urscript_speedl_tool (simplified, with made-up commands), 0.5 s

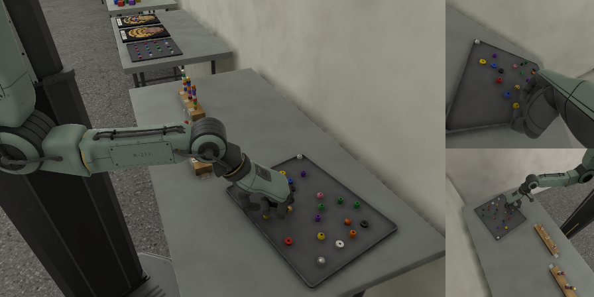R 86 565 482, 0 100 0, 100 0 -1, 11, tips 22 35 129, 23 77 131, 8 52 90, -13 49 79. Base. Camera 594, -2 61 79, 100 3 0

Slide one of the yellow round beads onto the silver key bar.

speedl(in_tool([-0.002, 0.011, 0.035, 0.00, 0.00, 0.00]), a=5)
rq_move(247)
set_thumb([0.000, 0.011, 0.000])
set_index([0.002, -0.012, 0.001])
set_middle([0.000, 0.000, 0.000])
set_ring([0.000, 0.000, 0.000])
set_base([0.000, 0.000, 0.000])
